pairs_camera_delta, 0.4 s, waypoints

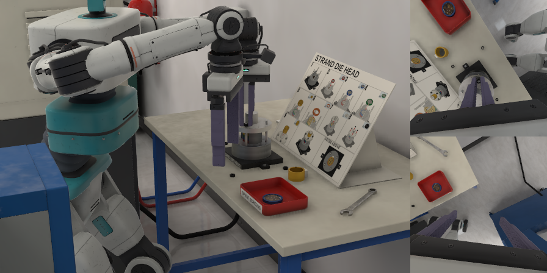R 44 24 1411, 2 95 32, -24 32 -92, 128. L 114 -43 1908, 2 95 33, -100 -2 10, 12. Base. Camera 706, -2 -95 -32

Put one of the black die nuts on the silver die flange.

L: rotation rx=+0.9 ry=+50.7 rz=+17.4 grip=-12 | base forward=+0 left=+0 turn_left=+0.0
